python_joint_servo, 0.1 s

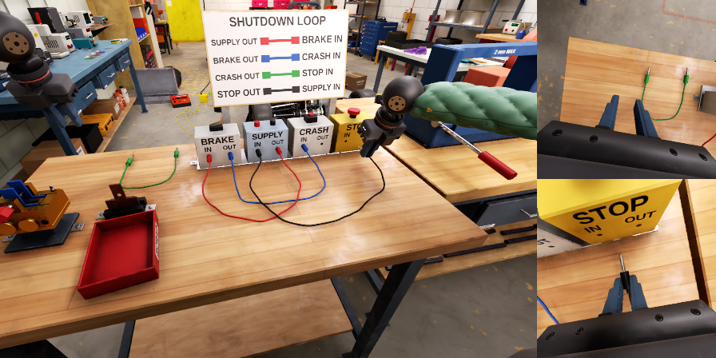R joints 123 81 -121 117 -98 73 -139, 692 -526 53, 34 -2 -94, -8 -100 -1, 13. L joints 109 48 -98 96 -89 79 -142, 879 269 181, 32 -6 -95, -17 -98 0, 27. Torso joints 585. Camera 145 -29 440, 77 -25 -59, -31 -95 0
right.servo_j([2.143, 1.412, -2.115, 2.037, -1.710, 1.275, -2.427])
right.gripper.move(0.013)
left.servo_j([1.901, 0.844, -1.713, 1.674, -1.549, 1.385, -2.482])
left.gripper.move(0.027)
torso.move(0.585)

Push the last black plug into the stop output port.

right.servo_j([2.136, 1.412, -2.103, 1.977, -1.699, 1.282, -2.482])
right.gripper.move(0.000)
